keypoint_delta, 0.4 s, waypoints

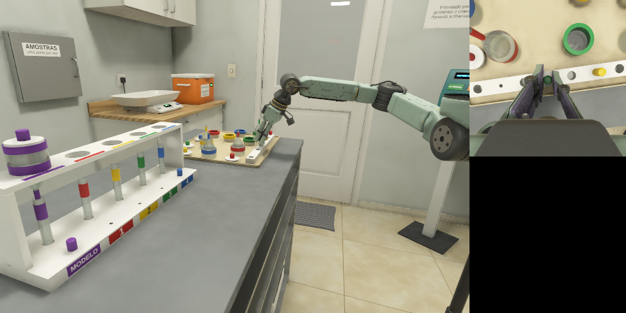R 112 286 1086, -38 91 19, 45 0 89, 14. Base. Camera 343, 1 32 95, 100 -2 0

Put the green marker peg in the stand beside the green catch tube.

R489451484503500505496500493 B500500500
